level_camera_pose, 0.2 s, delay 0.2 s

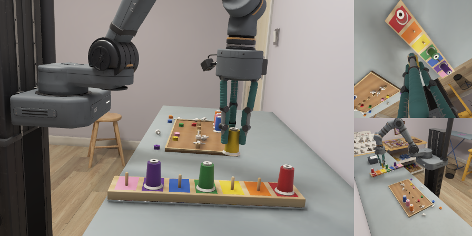R 139 205 744, 0 100 0, -1 0 -100, 31. Base. Camera 335, 1 22 98, 100 -5 0
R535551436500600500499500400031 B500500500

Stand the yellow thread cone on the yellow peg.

R534556420500600500494500400025
